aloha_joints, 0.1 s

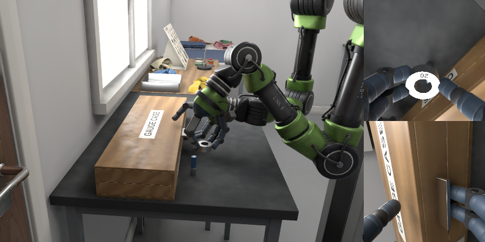R joints -53 -9 112 -90 -52 -100, 503 35 77, 85 0 -53, -53 1 -85, 53, tips 0 -36 145, 12 34 146, -12 35 147. L joints -2 -1 141 -16 -101 -152, 438 219 109, 7 -12 -99, 86 51 0, 29, tips 0 24 145, 12 -23 147, -12 -23 147. Torso joints 588. Base. Camera 471 975 464, 3 -93 -36, -100 -5 3
[-0.043, -0.021, 2.458, -0.273, -1.765, -2.657, 0.23, 0.000, 0.024, 0.145, 0.012, -0.023, 0.147, -0.012, -0.023, 0.147, -0.920, -0.152, 1.956, -1.569, -0.913, -1.754, 0.42, 0.000, -0.036, 0.145, 0.012, 0.034, 0.146, -0.012, 0.035, 0.147, 0.588, 0.000, 0.000, 0.000]

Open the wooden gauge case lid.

[-0.041, -0.088, 2.488, -0.262, -1.725, -2.656, 0.11, 0.000, 0.009, 0.140, 0.012, -0.010, 0.143, -0.012, -0.011, 0.143, -0.916, -0.149, 1.953, -1.568, -0.909, -1.754, 0.42, 0.000, -0.036, 0.145, 0.012, 0.034, 0.146, -0.012, 0.034, 0.147, 0.588, 0.000, 0.000, 0.000]
